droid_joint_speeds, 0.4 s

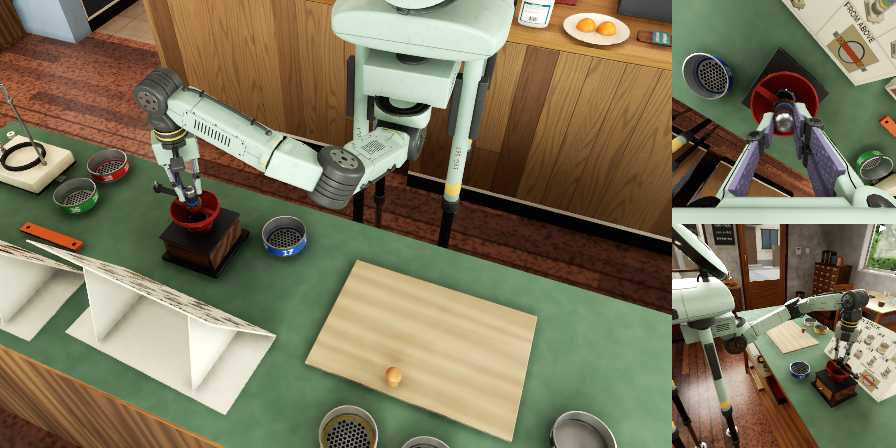R joints 3 110 71 82 -109 -111 53, 576 -387 1004, 0 0 -100, 56 -83 0, 24. Torso joints 560. Base. Camera 1274 216 1812, -63 -24 -74, -33 94 -2

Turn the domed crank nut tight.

[0.00, 0.02, 0.02, -0.01, -0.02, 0.00, 2.12, 0.85, -0.003, 0.000, 0.000, 0.000]
